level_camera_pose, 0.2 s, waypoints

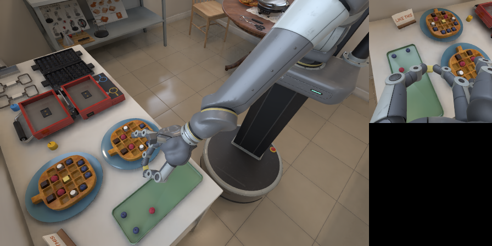R -88 526 237, -66 73 -16, -28 -4 96, 12, tips 0 -20 176, 30 108 169, 0 15 178, -30 112 167. Camera 635, 4 79 61, 100 -5 0
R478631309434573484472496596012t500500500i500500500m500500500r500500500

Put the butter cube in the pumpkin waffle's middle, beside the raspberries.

R471629323437573473457497590000t500502499m500494498r500495502
